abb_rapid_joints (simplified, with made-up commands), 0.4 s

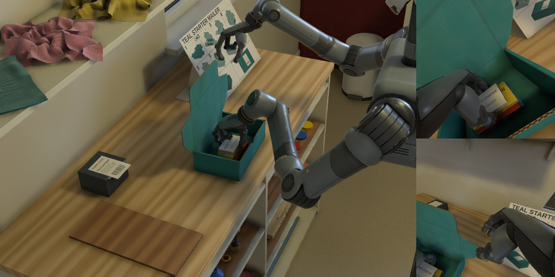R joints 35 38 -5 100 54 -81 36, 665 -227 263, 2 47 -88, 100 -1 2, 37, tips 17 20 124, 26 73 125, 6 73 124, -13 40 67. L joints 36 14 -53 91 3 -81 63, 586 -37 54, 2 1 -100, -100 1 -2, 51, tips 16 -13 124, 27 -80 125, 6 -80 125, -14 -42 57. Torso joints 738. Base. Camera -26 1414 1248, 35 -72 -60, -92 -40 -5
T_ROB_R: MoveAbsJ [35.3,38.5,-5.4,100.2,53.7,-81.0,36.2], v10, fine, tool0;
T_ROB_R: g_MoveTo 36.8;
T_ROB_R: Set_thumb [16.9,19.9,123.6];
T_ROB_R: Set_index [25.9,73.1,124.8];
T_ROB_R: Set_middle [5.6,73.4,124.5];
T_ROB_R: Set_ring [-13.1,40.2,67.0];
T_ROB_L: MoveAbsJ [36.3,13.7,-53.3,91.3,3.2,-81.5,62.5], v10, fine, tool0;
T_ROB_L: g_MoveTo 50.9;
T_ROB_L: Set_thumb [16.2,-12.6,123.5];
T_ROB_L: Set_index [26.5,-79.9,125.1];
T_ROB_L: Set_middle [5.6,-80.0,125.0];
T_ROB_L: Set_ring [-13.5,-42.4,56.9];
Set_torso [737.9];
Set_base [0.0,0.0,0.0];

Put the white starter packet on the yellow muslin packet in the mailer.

T_ROB_R: Set_thumb [17.1,20.5,123.7];
T_ROB_R: Set_index [25.9,73.1,124.4];
T_ROB_R: Set_middle [5.6,73.1,124.6];
T_ROB_R: Set_ring [-13.1,40.5,66.9];
T_ROB_L: MoveAbsJ [36.0,13.8,-53.4,91.4,3.0,-81.3,62.6], v10, fine, tool0;
T_ROB_L: g_MoveTo 58.5;
T_ROB_L: Set_thumb [16.1,-7.8,123.5];
T_ROB_L: Set_index [27.1,-84.6,125.1];
T_ROB_L: Set_middle [5.6,-84.6,125.0];
T_ROB_L: Set_ring [-13.3,-42.0,57.2];
Set_base [-0.1,0.0,0.0];
